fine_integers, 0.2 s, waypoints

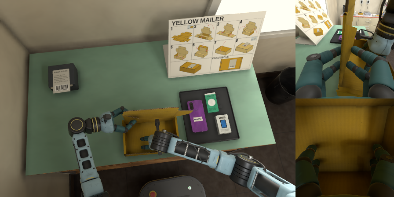R 387 79 17, 15 -1 -99, -7 -100 0, 112, tips 18 -66 131, 19 66 131, -19 67 131, -19 -67 131. L 483 174 134, 8 -96 -26, -100 -8 0, 12, tips 19 20 128, 19 -9 127, -19 -13 128, -19 11 128. Base. Camera 237 163 1104, 31 -7 -95, -17 -99 1
38652,7887,1687,31244,-1151,2320,11170,1840,-6647,13086,1857,6589,13085,-1857,6682,13107,-1857,-6670,13071,48261,17417,13400,14674,-13487,11273,1237,1867,1976,12848,1857,-881,12683,-1857,-1287,12803,-1857,1051,12753,0,0,0

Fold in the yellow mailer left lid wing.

38691,7783,907,31263,-1198,2454,11170,1833,-6649,13084,1857,6564,13094,-1857,5398,13549,-1857,-5919,13356,48451,17192,13525,14550,-13564,11179,0,1867,1183,12706,1857,201,12351,-1857,55,12371,-1857,-190,12314,-4,14,3
